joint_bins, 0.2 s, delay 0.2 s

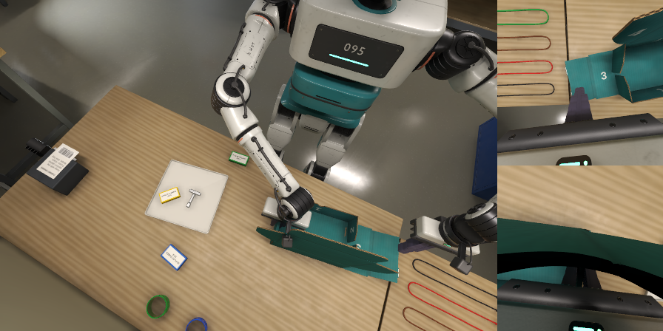R joints 84 3 -108 63 91 -74 58, 519 -14 16, 1 -5 -100, 5 -100 5, 12. L joints 63 66 -66 104 77 -85 36, 466 352 98, 12 -4 -99, 2 -100 4, 0. Torso joints 362. Base. Camera 708 -65 809, -40 -13 -91, -37 93 3

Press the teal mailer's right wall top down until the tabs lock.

128 128 128 128 128 128 128 15 117 119 125 105 123 142 115 0 128 128 128 128
